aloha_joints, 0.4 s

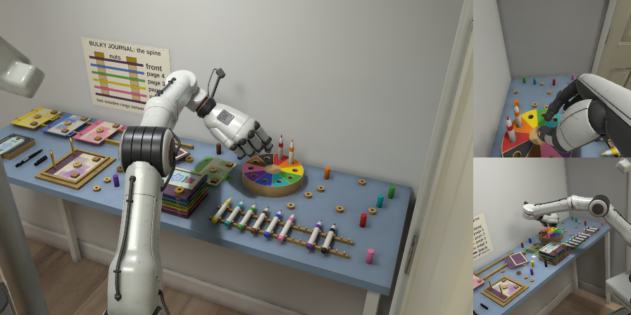R joints -45 36 64 -93 119 110, 673 293 117, 55 -15 -82, -6 -99 14, 0, tips 29 48 177, 30 82 176, 8 57 90, -14 54 83, -31 53 78. Torso joints 287. Base. Camera -168 -559 811, 56 65 -52, 75 -66 0
[-0.785, 0.636, 1.113, -1.620, 2.077, 1.912, 0.00, 0.029, 0.048, 0.177, 0.030, 0.082, 0.176, 0.008, 0.057, 0.090, -0.014, 0.054, 0.083, -0.031, 0.053, 0.078, 0.287, 0.000, 0.000, 0.000]

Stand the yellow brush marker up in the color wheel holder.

[-0.766, 0.618, 1.093, -1.579, 2.198, 1.552, 0.01, 0.030, 0.048, 0.177, 0.030, 0.081, 0.176, 0.008, 0.056, 0.091, -0.014, 0.054, 0.083, -0.030, 0.053, 0.078, 0.287, 0.000, 0.000, 0.000]
